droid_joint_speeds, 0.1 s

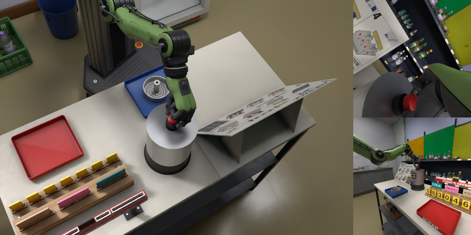R joints 43 26 71 -78 -6, 652 -454 1114, -8 -37 -93, 97 -23 1, 20, tips 16 24 124, 15 73 125, 6 44 64, -10 42 56. Torso joints 863. Base. Camera 918 -890 2058, -24 41 -88, 76 64 9

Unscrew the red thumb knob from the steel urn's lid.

[0.13, 0.05, -0.20, -0.29, 2.00, 0.77, 0.000, 0.000, 0.000, 0.000, 0.000, 0.000, 0.000, 0.000, 0.000, 0.000, 0.000, 0.000, 0.000, 0.000, 0.000, 0.00]
